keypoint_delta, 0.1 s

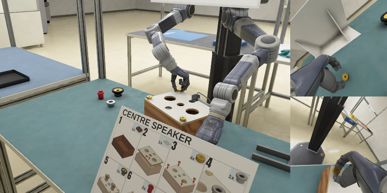R 181 498 1221, 0 100 0, 97 0 26, 19, tips 14 29 124, 24 64 125, 6 62 125, -10 40 61, -21 39 55. L 206 557 746, 0 100 0, 62 0 79, 38, tips 15 -20 125, 24 -73 126, 6 -73 125, -10 -40 66, -21 -39 59. Base. Camera 1433, 0 41 91, 100 -1 0

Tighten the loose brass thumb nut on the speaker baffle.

R500501500513499514486499488t502514496i499495498m499494498r500501497l500501498 L500500500500500500500500500 B500500500
